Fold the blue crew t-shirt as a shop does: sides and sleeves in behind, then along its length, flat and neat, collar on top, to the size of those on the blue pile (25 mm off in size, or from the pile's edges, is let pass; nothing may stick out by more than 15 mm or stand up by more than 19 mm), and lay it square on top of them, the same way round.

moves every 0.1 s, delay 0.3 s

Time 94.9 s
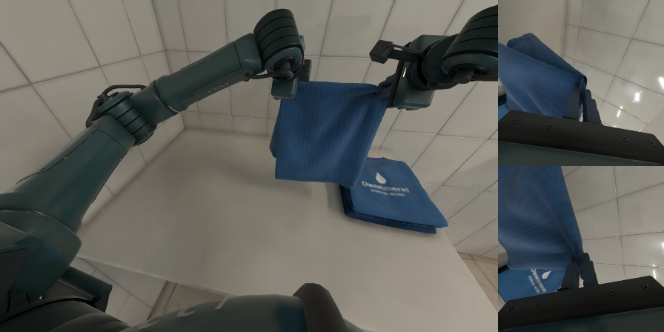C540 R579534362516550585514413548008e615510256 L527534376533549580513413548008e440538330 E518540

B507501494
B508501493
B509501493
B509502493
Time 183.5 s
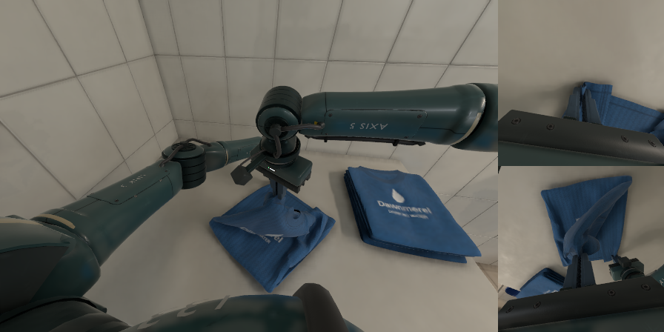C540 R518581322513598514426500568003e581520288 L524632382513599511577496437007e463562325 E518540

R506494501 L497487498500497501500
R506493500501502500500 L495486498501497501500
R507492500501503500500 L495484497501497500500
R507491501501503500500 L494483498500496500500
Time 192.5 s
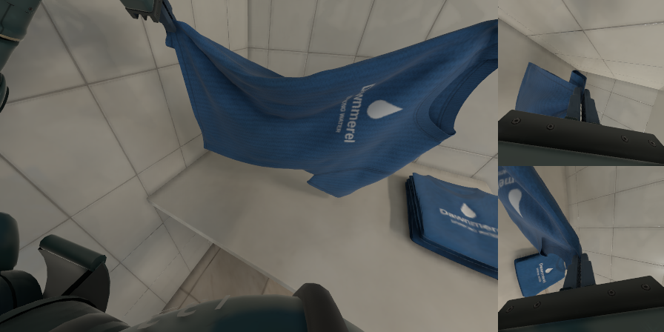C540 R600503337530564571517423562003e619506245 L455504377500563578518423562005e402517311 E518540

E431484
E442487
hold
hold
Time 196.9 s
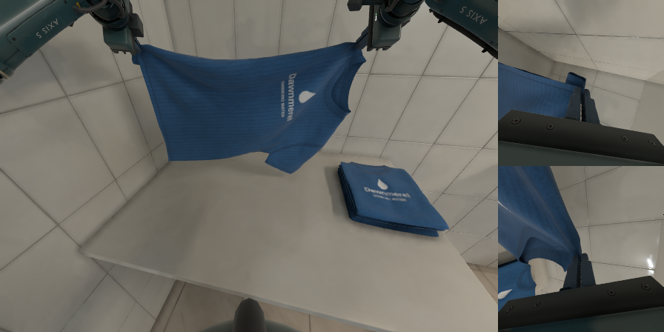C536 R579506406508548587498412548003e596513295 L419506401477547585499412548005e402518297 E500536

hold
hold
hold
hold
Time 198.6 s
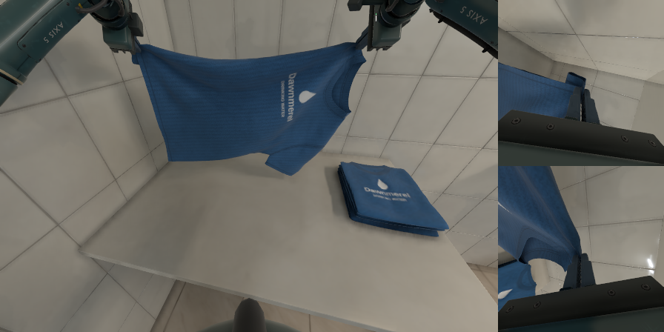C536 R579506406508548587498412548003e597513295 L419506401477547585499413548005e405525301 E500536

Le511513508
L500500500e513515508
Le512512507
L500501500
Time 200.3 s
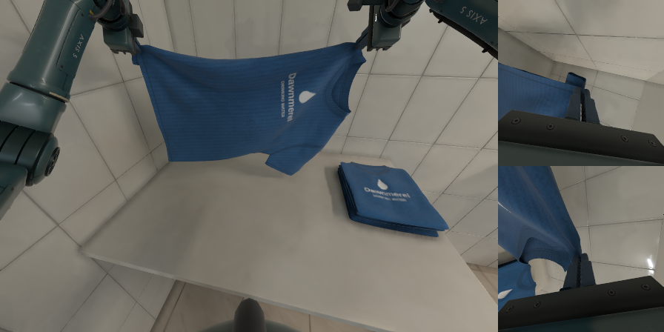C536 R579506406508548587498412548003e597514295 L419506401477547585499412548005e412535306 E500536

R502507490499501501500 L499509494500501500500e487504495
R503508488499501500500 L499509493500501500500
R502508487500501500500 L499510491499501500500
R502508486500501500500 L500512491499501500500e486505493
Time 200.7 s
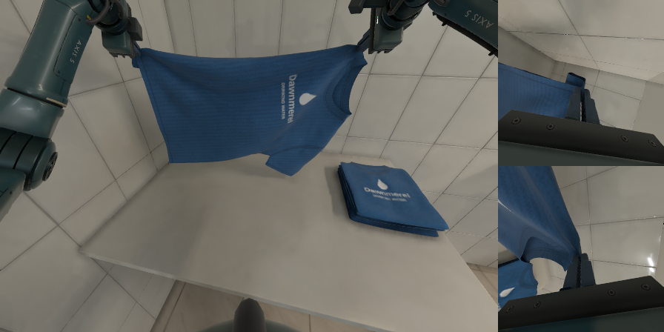C536 R580508402509548587499413549003e601515292 L419509400478548585499413549005e409537305 E500536

R502509484499502500500 L500513490499501500500
R502509482e513501488 L499513489
R501509482499501501500 L499513488499501499500
R501510481498500501500 L499512486499500500500
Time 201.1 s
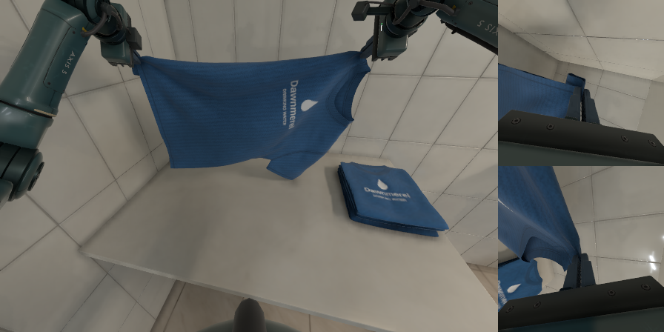C536 R581512397511549586500413549003e606516288 L418514396479548585500413550005e403540301 E500536

R501510479 L500512485499500501500
R501510478498501501500 L500514485498499501500
R501511479498501501500 L500514485498499501500
R500513480498501500500 L500515484498500501500
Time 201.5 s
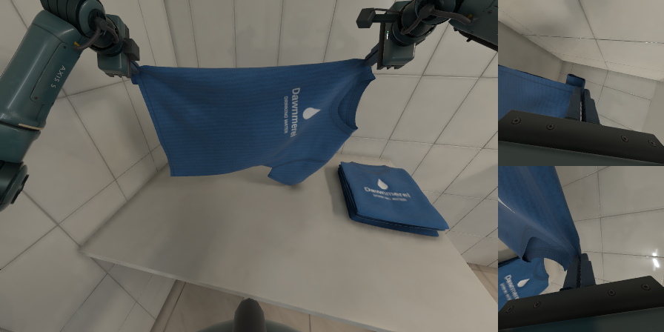C536 R581516388511551585501414551003e612518283 L418519390480550584501414551005e398544298 E500536

R500515479497501500500 L500517483497500501500
R500516479497500501500 L499518483497499500500
R500517480497500501500 L499519484497499501500
R500518481497499501500 L499519483497498501500
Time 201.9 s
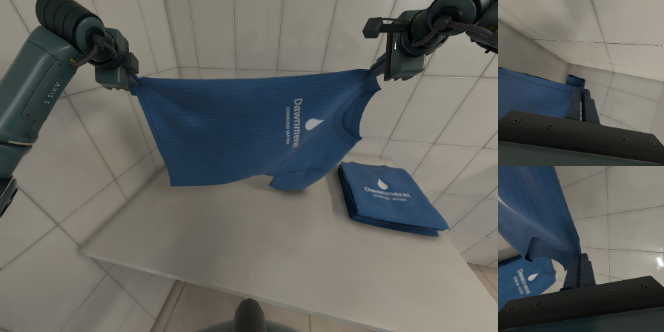C536 R581521379512554584502416554003e617520278 L418526383479552583502416554005e393548295 E500536

R499519481496499500500 L499520483497498501500
R499520480496500500500 L499521482496499501500
R499520480496500501500 L499521482496499501500
R500520480496500501500 L499520482496499500500
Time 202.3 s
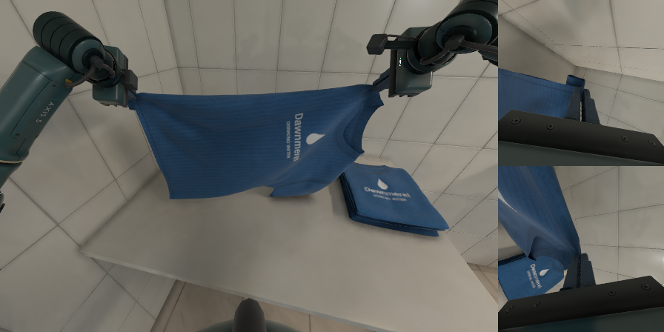C536 R581529370511558581503418558003e622524273 L418534376477555580502418557005e389553291 E500536

R500521480496500500500 L499520482496499500500e488500487
R499521481496500500500 L498520481496499501500
R499519481496500500500 L498519481496499501500
R499518480496500500500 L499520481496500500500
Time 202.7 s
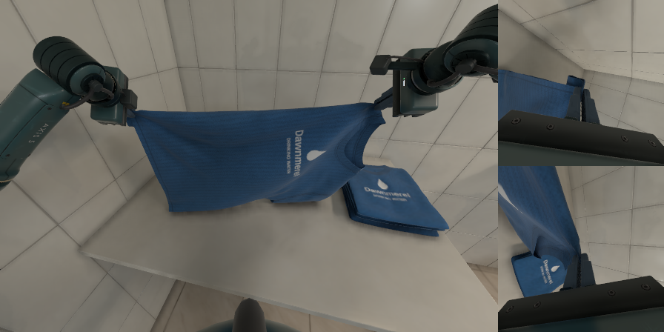C536 R580538361510562577503422562003e625527268 L418543368475560576502422562005e385555286 E500536

R500518480496500501500 L499519481496500500500
R500518480497500501500 L499517481496500500500
R499517480497500500500e505504488 L499517481496500500500
R499517481496500500500e504502489 L499517481496500500500
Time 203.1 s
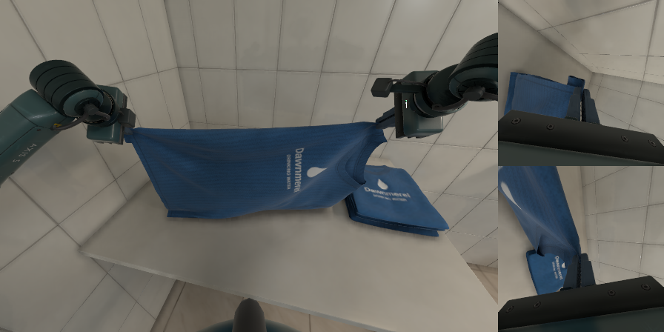C536 R580546352510567574503426567003e628530263 L417552360474563573503425566005e380557280 E500536

R499516481496500500500 L499517482497500500500
R500515482497500500500 L499516482497499500500
R500515483497500500500 L499515482496499500500
R500515483497500500500 L499514483496500500500
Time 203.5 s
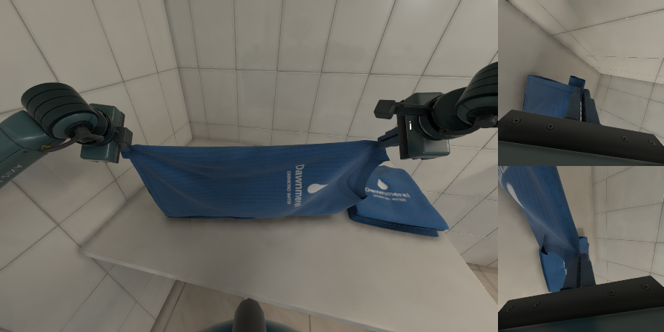C536 R580554344510570570503429570003e630533258 L417560351475567569503429570005e377558274 E500536

R499514484497501500500 L499514484497500500500
R499512485497501500500 L499512485497500500500
R499511486497500500500 L499511485497500500500
R500511486497500500500 L499511486
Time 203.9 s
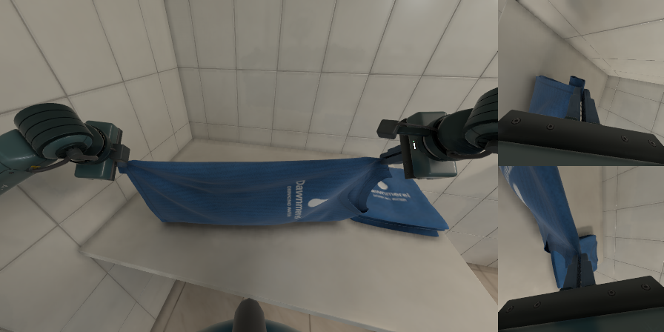C536 R579561336510573568503432573003e631535253 L417567344474570566503432573005e374559268 E500536

R500511487 L499510487498500500500
R500509489498500501500 L499509488497500500500
R500508490498500501500 L499508490
R499507491498500500500 L499507491498499500500
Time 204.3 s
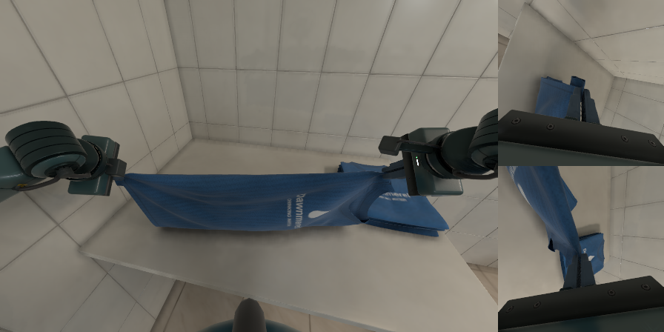C536 R579566330510576565504435576003e632537250 L417572337474572564503434575005e371558263 E500536

R500505493 L500506492
R500503496499500500500 L500503496499500501500
hold
R500500500 L500500500
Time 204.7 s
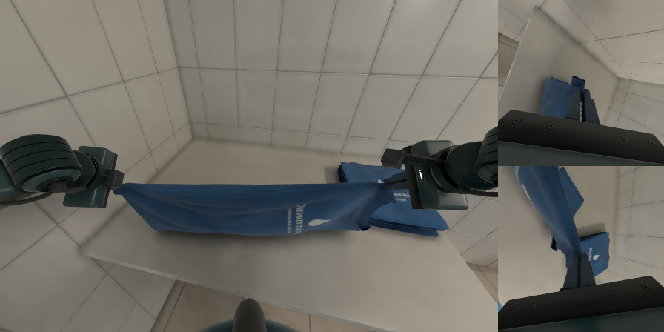C536 R579569326510577563504437577003e633538247 L416575333474574562503437577005e370557261 E500536

hold
hold
hold
hold
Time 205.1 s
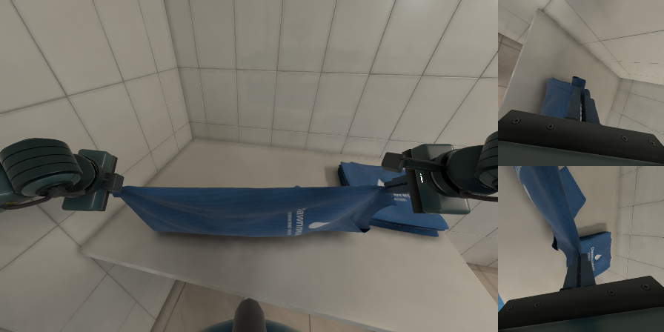C536 R579570325509578562504437578003e633538247 L417576332474574562503437578005e370557261 E500536

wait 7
R501498502501500500500 L499495502
R502496504502500499500 L499490505501500500500
R502494505502500499500 L500486508503500499500
R501492505502500500500 L500483510503500499500
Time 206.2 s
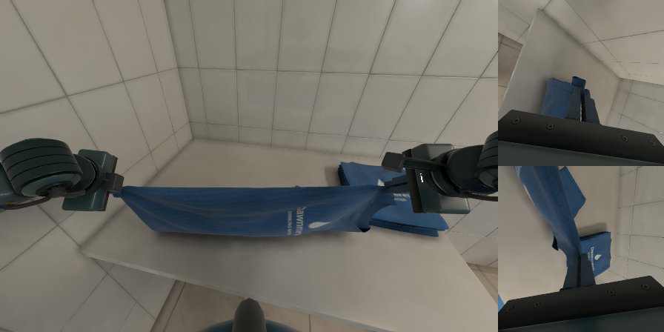C536 R579570325509577563504437577003e633538247 L417575332474574562503437578005e370557261 E500536

R501491506503500500500 L500480512503500500500
R501490507504500500500 L500479513504500500500
R501489508504500500500 L500478515504500500500
R500488509504500500500 L500478517504500499500
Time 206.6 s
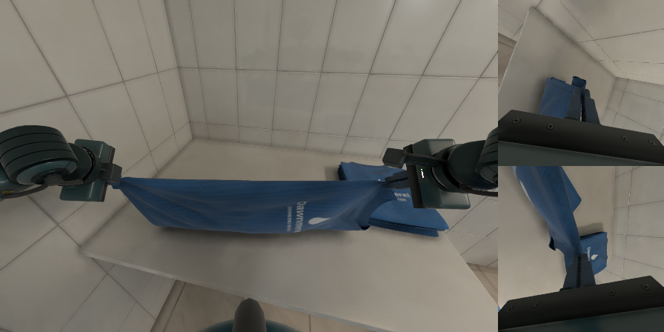C536 R579567328510575565503434575003e633538248 L417569336475572564503434575005e372557264 E500536

R500489510504500500500 L501480520504500499500
R500489511504500500500 L501483521504500500500
R500489512504500500500 L501484522504501500500
R500490512504500499500 L501484524504501499500
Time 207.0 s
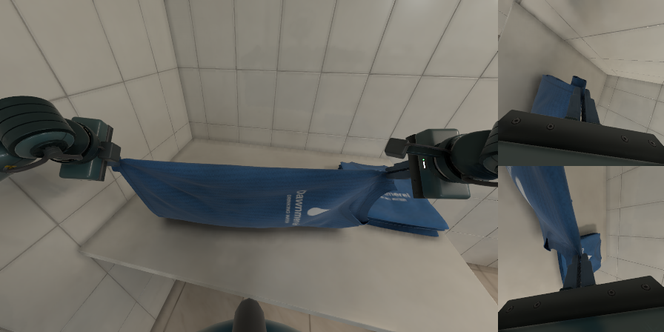C536 R579562331510571570503430571003e632537249 L417559343475568569502430571005e374556271 E500536

R501490513504500499500 L502485526504500499500
R501490514504500500500 L502486527504500500500
R500491514504500500500 L502488528504500500500
R500491514504500500500 L501488528504501499500
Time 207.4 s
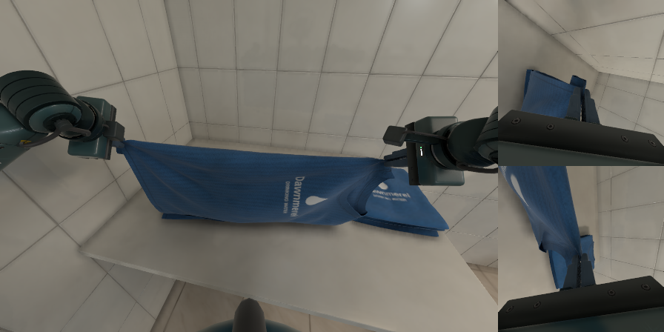C536 R579557337510567574502426567003e632536252 L417552353477565572502426567005e378556277 E500536

R500492514503500500500e497493507 L501490527504501499500
R500493514502500500500 L502492527503500500500
R500493514503500500500 L502493526503500500500
R500494513 L502494525
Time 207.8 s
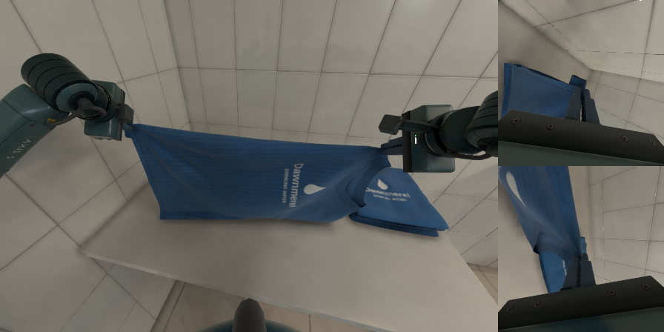C536 R580554343510563577502422563003e631534255 L418547366478561576502422563005e383555284 E500536

R500495511502500500500 L502496523502501500500
R499496510 L501498521
R500497509 L501499518502500499500
R500497507501500500500 L501499514
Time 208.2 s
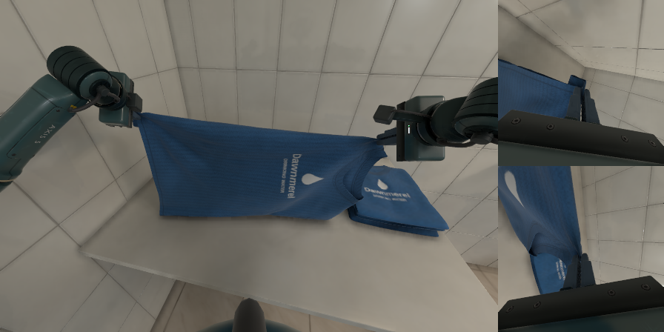C536 R579551349510560579502420560003e630533259 L419544377478559578502421561005e388554290 E500536

R500498504 L500499507
L500499502
hold
hold
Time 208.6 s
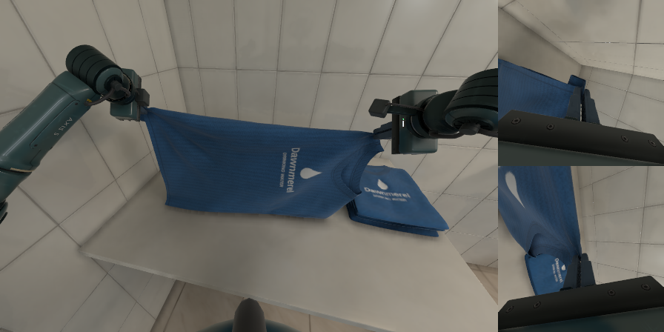C536 R579550352510559580502420559003e629532261 L419544384479558579502420559005e391553292 E500536

hold
hold
hold
hold
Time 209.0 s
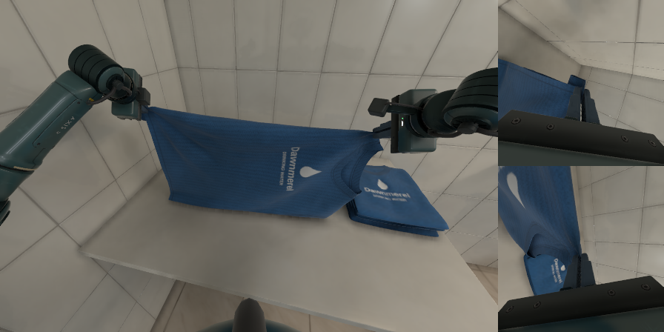C536 R579550353510559580502420559003e629532261 L419543384479558579502419559005e391553292 E500536

hold
hold
hold
hold
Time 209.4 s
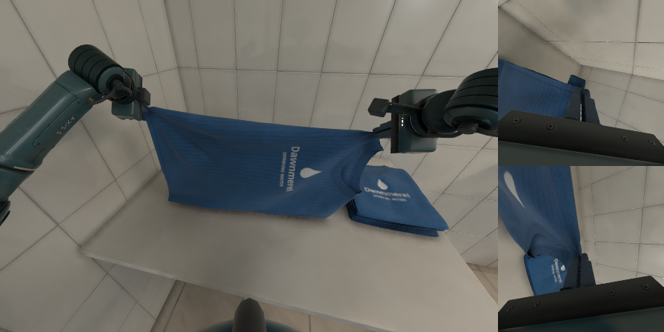C536 R579550353510559580502420559003e629532261 L419544384479558579502419559005e391553292 E500536

hold
hold
hold
hold
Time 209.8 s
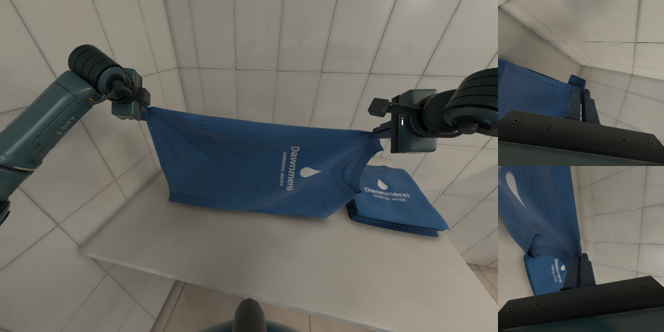C536 R579550353510559580502420559003e629532261 L419544384479558579502419559005e391553292 E500536

hold
hold
hold
hold
